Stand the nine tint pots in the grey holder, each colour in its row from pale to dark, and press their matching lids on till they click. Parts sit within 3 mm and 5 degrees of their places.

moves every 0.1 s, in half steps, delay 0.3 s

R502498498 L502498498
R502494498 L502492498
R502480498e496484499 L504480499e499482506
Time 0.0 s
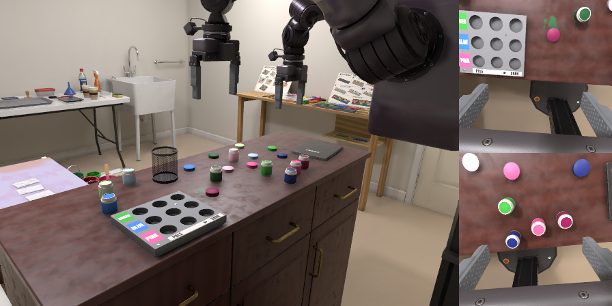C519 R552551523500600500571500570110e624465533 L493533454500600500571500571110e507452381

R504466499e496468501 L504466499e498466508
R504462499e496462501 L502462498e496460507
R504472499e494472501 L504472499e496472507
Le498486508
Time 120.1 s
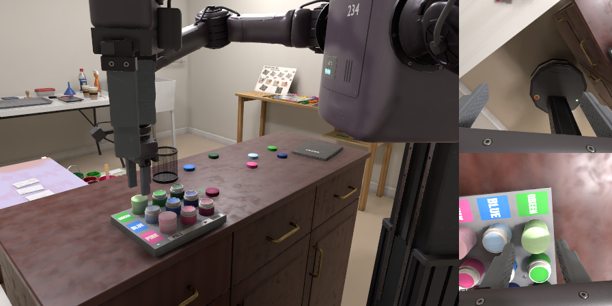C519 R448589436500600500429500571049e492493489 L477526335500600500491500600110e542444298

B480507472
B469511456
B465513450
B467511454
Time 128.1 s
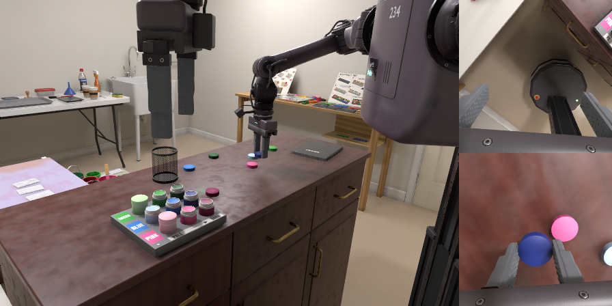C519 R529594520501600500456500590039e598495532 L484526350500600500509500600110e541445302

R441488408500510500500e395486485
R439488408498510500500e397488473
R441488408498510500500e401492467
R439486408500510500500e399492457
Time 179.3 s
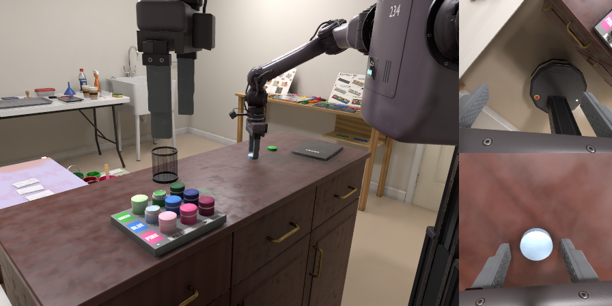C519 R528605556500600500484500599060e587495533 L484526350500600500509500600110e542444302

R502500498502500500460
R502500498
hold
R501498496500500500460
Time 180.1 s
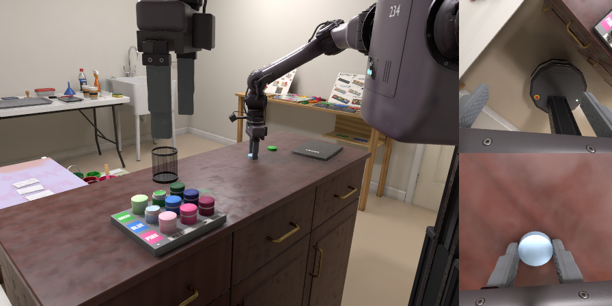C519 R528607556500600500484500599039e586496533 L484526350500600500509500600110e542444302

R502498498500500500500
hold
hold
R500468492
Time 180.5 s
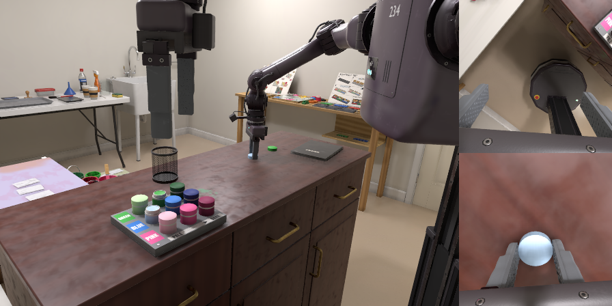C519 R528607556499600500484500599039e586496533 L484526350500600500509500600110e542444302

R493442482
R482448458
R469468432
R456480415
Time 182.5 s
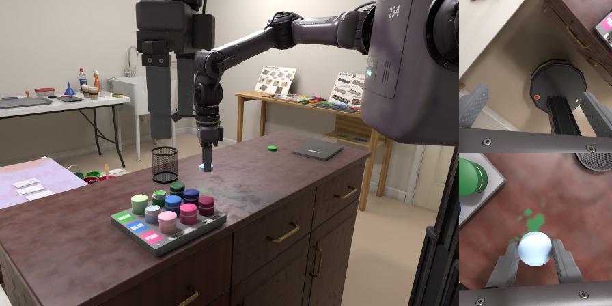C519 R486590476500600500484500599039e544492517 L484526350500600500509500600110e542444302

R452490404e436482411
R452490404e446494405
R454492407e451504402 Le491506502
R455490411e461504400
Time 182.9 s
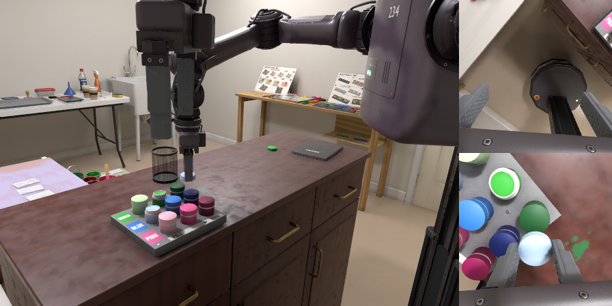C519 R474588455500600500484500599039e529492502 L484526350500600500509500600110e542444302

R458492416e467494393 Le491496502
R467508432e478502408
R477512454
R488508477
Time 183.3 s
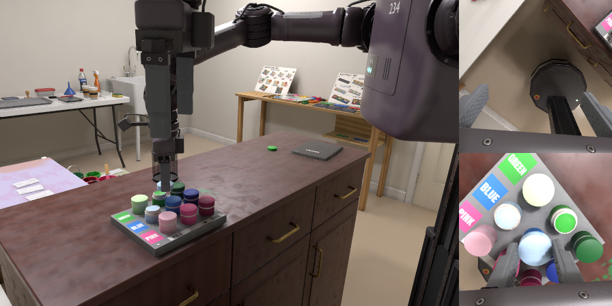C519 R464586434501600500484501599039e518491481 L484525349500600500509500600110e541444301

hold
hold
hold
hold
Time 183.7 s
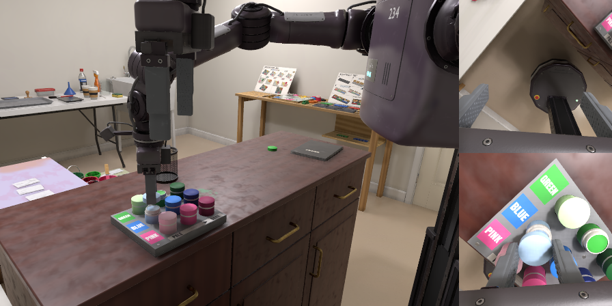C519 R459589424500600500484500599039e515492467 L484526349500600500509500600110e542445302

hold
R504498503
R505500505
hold
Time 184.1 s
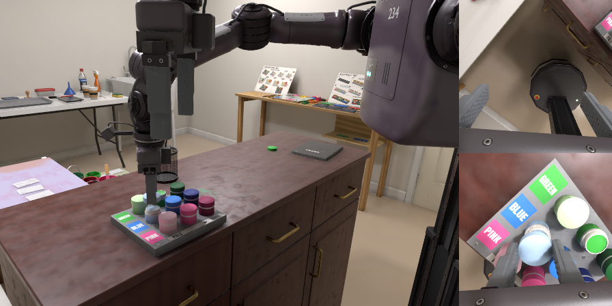C519 R459589425500600500484500599039e515492467 L484526349500600500509500600110e542445302

R504498503
hold
hold
R504514503
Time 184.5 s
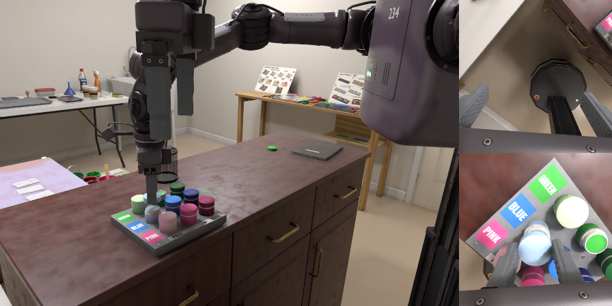C519 R459589425500600500484500599039e515492467 L484526349500600500509500600110e542445302

R505528505
R505530505
R501522504
R504518503
R504516503
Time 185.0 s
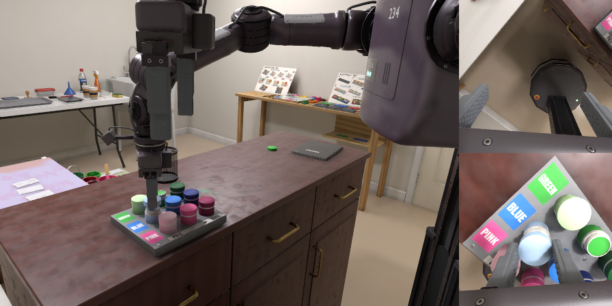C519 R459592425500600500484500599039e515494467 L484526349500600500509500600110e542445302

R504512503
R504514503
hold
R504510503
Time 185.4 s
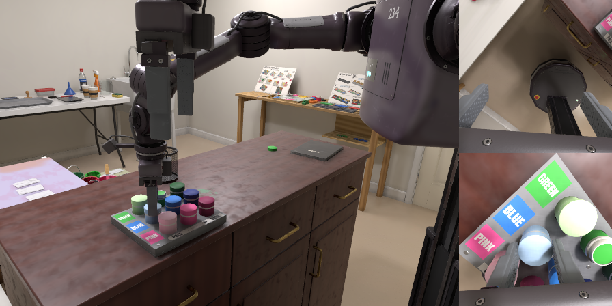C519 R459596425500600500484500599039e515497466 L484526349500600500509500600110e542445302

R504496503
R504482503
R504480503
hold
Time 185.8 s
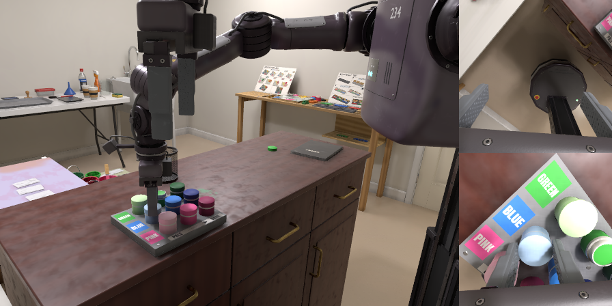C519 R459596425500600500484500599039e515497465 L484526349500600500509500600110e542445302

hold
hold
hold
R502508500
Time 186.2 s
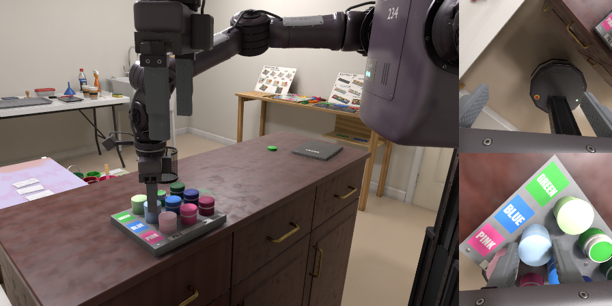C519 R459594426500600500484500599039e515496467 L484526349500600500509500600110e542445302

R504514501500500500510
R504510503
R504502503
hold
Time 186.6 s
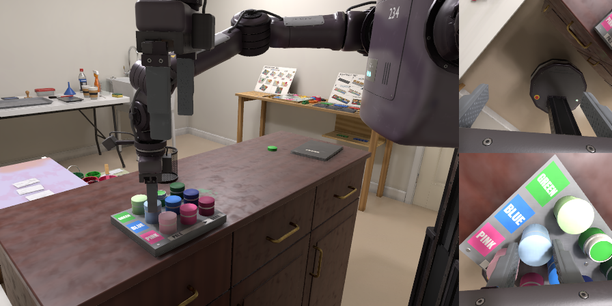C519 R459595425500600500484500599039e515496466 L484526349500600500509500600110e542445302

hold
hold
hold
hold
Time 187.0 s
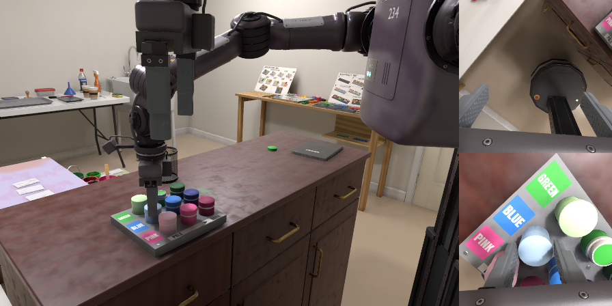C519 R459596425500600500484500599049e515497466 L484526349500600500509500600110e542445302

hold
hold
R504498503
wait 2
R505468505
R510442512500500500511
R522448533e506460542
R537470559e513470566
R547488581
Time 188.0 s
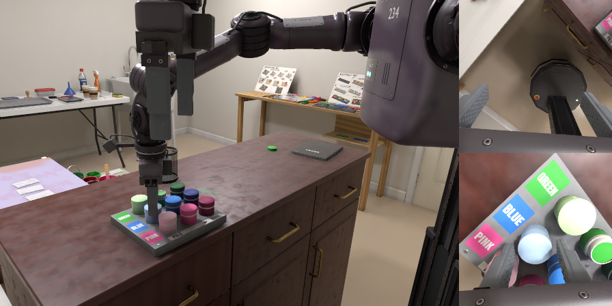C519 R459594426500600500484500599049e515496467 L484526349500600500509500600110e542445302

R555502593
R556506595
R556504593
R557504591e550492576
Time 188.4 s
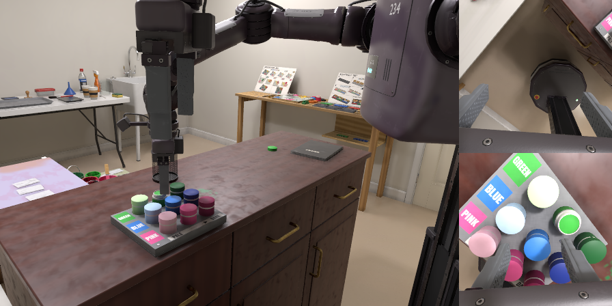C519 R466586437500600500484500599060e519489483 L484526349500600500509500600110e541444301

R557504591e553488568
R556504593
R556504593
R555506593
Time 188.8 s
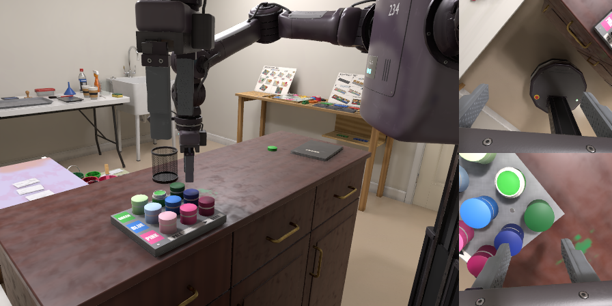C519 R478588458500600500484500599060e530488503 L484526350500600500509500600110e542444302

R555504593
R556504593502500500500e569500543
R557504591
R555504591
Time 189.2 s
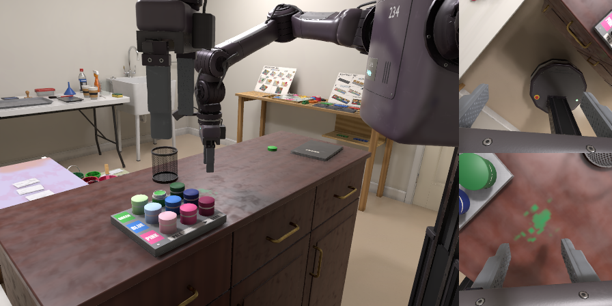C519 R489589476500600499484501599060e545487518 L484526349500600500509500600110e542445302

R556504593
R555504591
R555504591
R555504593
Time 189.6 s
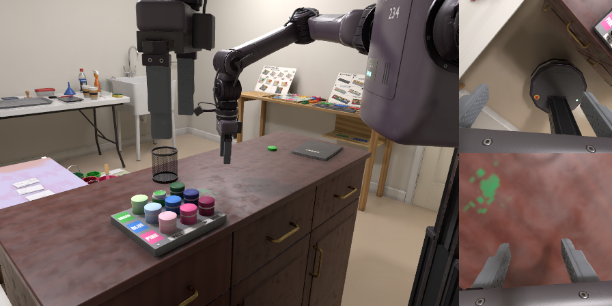C519 R502590500500600500483500599060e563489528 L484526350500600500509500600110e542445302

R557504591
R557504589
R555504591502500498500
R555504591
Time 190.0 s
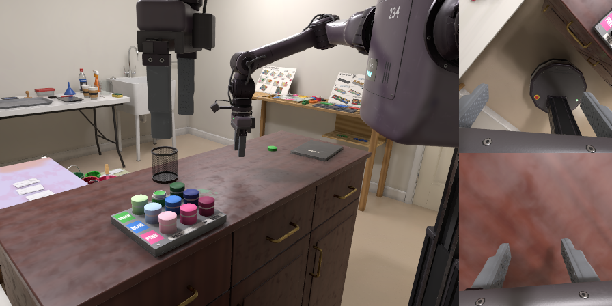C519 R514591521500600500483500599060e581492532 L484526350500600500509500600110e542445302

R555504591
R555504591
R555502591
R555502589
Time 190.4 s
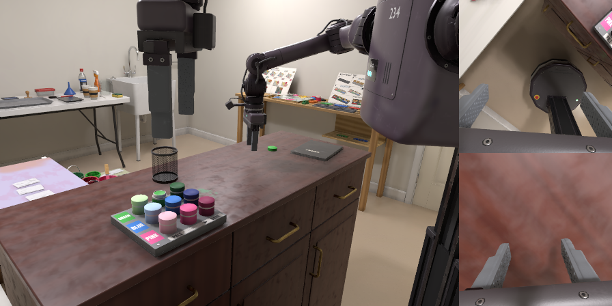C519 R526593541500600500483500599060e594495533 L484525350500600500509500600110e542445302

R555504589
R554504587
R549504579
R538512563
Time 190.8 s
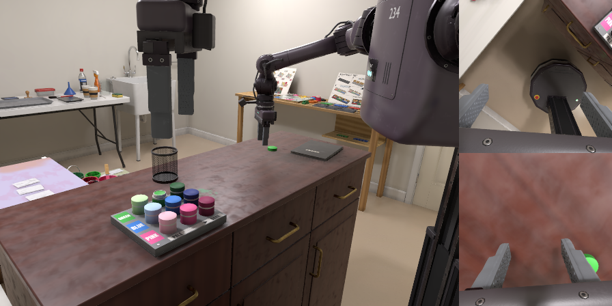C519 R538594562500600500483500599060e599496532 L484526350500600500509500600110e541445302

R528520544
R516512522
hold
hold
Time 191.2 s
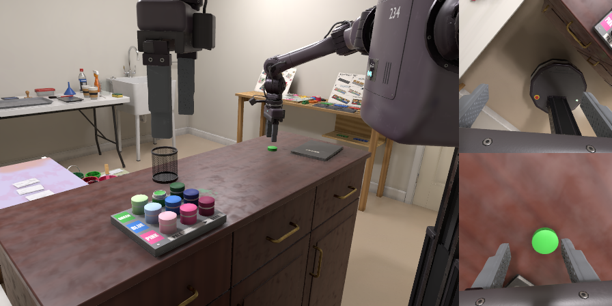C519 R548595579500600500483500599060e597496532 L484525350500600500509500600110e541445302

hold
hold
hold
R501500496
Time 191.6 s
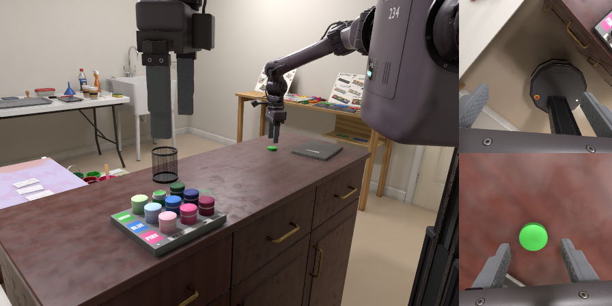C519 R550598583500600500483500599060e595496533 L484526350500600500509500600110e542445302

R499498494
hold
hold
R503498496
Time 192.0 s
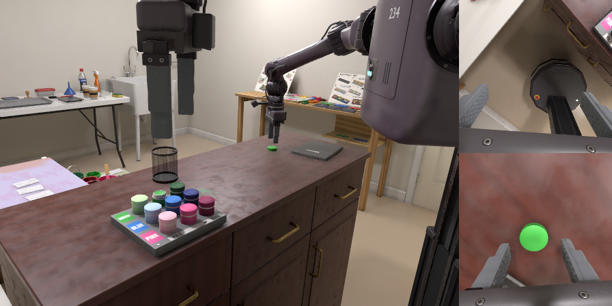C519 R550598583500600500483500599060e595496533 L484526350500600500509500600110e541445302

hold
R502504498
R505522497
R505534497
R503532496
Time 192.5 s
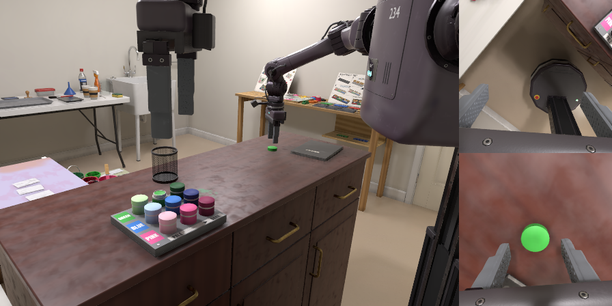C519 R550598582500600500483500599060e595496532 L484526350500600500509500600110e542445302

R503526496
R500516498
R502506498500500500460
R502502498500500500460
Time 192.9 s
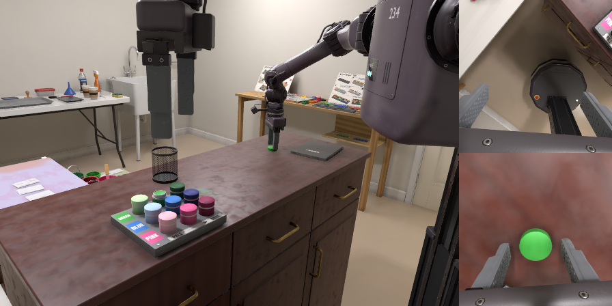C519 R550605582501600500484500599060e592496533 L484526350500600500509500600110e541445302

R502500498502500502460
hold
R501496496500500500500
R501496496500500500460
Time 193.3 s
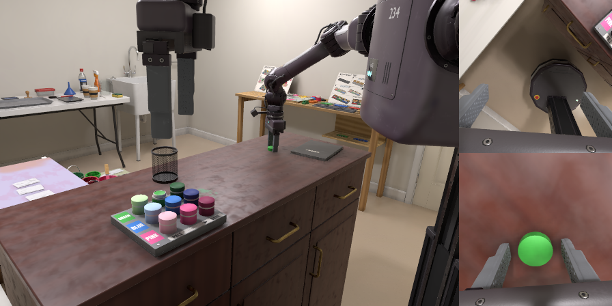C519 R550608582500600500483500599060e590497533 L484526350500600500509500600110e542445302

R500498498500500500490
R502498498500500500490
R503498496500500500490
hold
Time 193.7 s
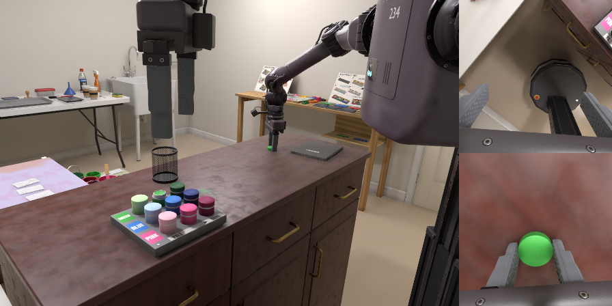C519 R550608582500600501484499599039e591497533 L484525350500600500509500600110e542445302

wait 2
R499468494
R493442484
R476448458
R459468430
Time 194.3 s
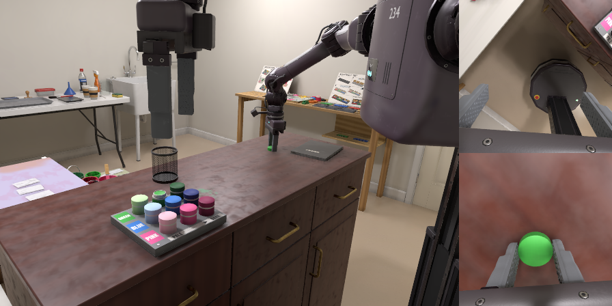C519 R550608582500600500484500599039e590497533 L484526350500600500509500600110e542445302

R446482415
R441488408
R440490406
R439490408
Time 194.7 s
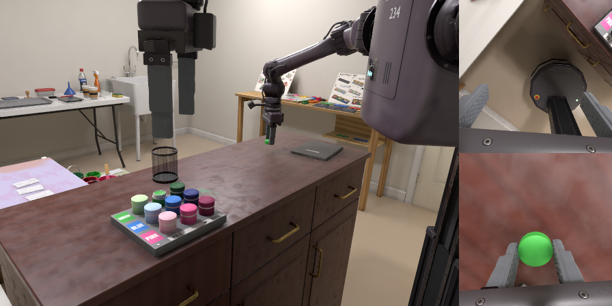C519 R545598574500600501484499599039e598496532 L484525350500600500509500600110e542445302

R442490406
R442490404
R442490406
R440490406
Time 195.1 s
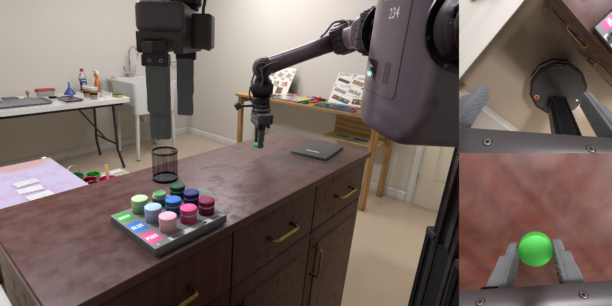C519 R531596554500600501484499599039e595495533 L484526350500600500509500600110e541445302

R440488406
R442490406
R442490406
R442490406
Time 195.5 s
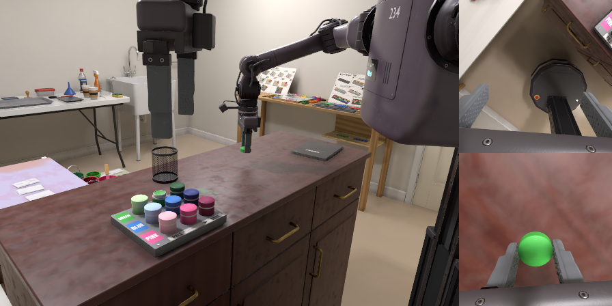C519 R517594533500600501484499599039e585495533 L484526350500600500509500600110e542445302

R441488408e417496477
R441488408e412494470
R440490406
R442490406
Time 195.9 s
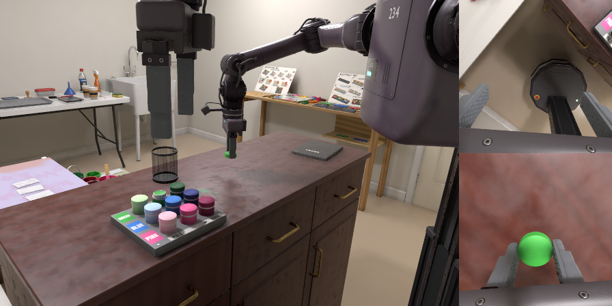C519 R504592513500600501484499599039e570495530 L484526350500600500509500600110e542445302

R442490406
R442488406
R442490406498500500500e418492434
R441490408e419482426
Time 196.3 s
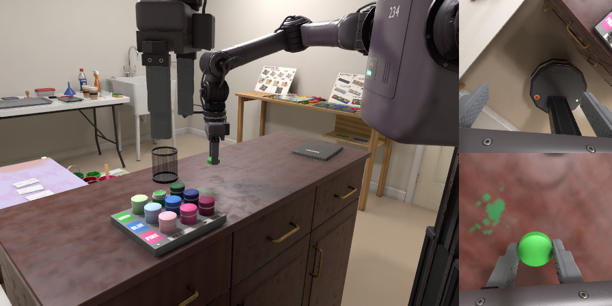C519 R490590492500600501484499599039e552495523 L484526350500600500509500600110e542445302

R441488410e426486422
R443490411e432486413 Le493500507
R443490411e437490410
R445490417e447500410
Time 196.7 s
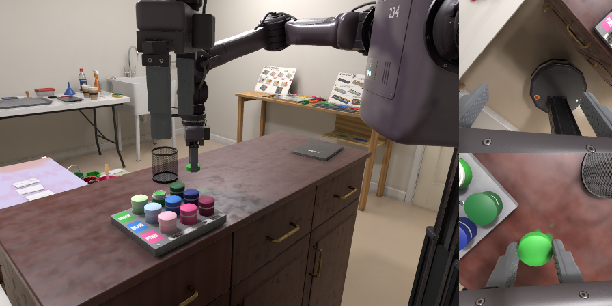C519 R476589471501600500484500599039e534493509 L484526350500600500509500600110e542445302

R458504434
R473514454
R488510477
R499502496
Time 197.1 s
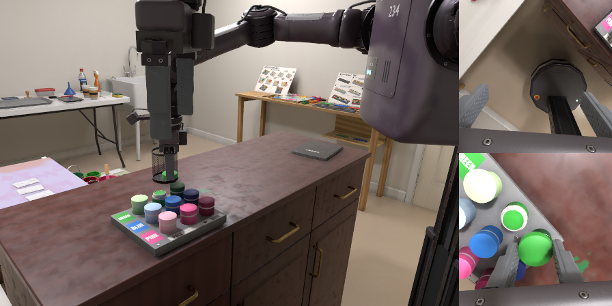C519 R463587452501600500484500599039e521491489 L484526349500600500509500600110e542444302

R504500503500500502500
hold
hold
hold
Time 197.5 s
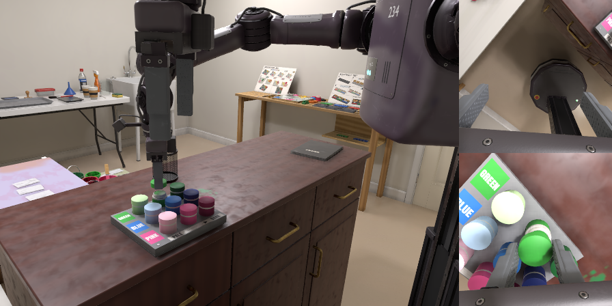C519 R459589445501600500484500599039e518493482 L484526349500600500509500600110e542444302

hold
R504498503
R503498505
R503498505
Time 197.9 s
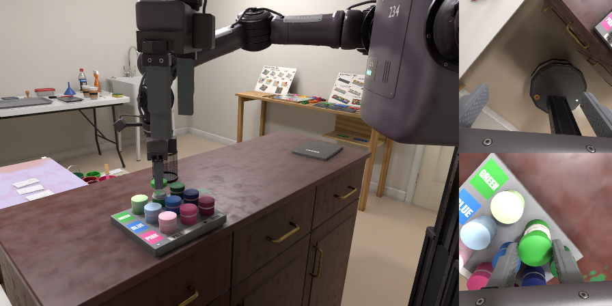C519 R459589445500600500484500599039e518493482 L484526349500600500509500600110e542444302

hold
hold
hold
R504514503
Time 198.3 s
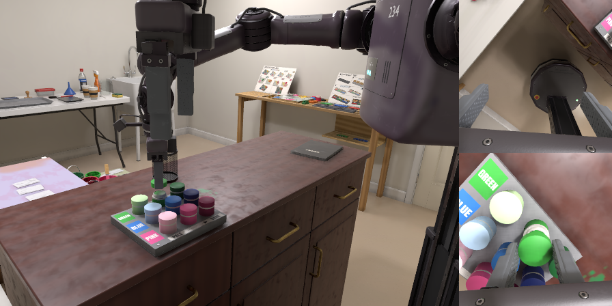C519 R459589446500600500484500599039e518493482 L484526349500600500509500600110e542444302

R504528503
R504528503
R504522503
R504518501
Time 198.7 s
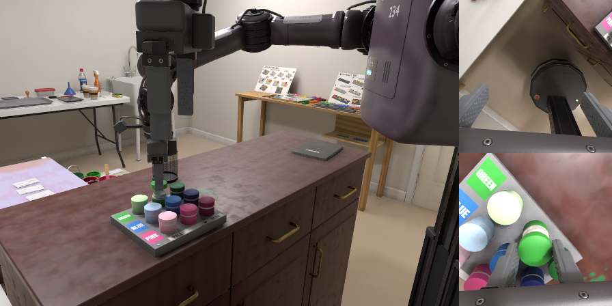C519 R459591446500600500484500599039e518494482 L484526349500600500509500600110e542444302

R504516501
R504512501
R504514501
R504514501
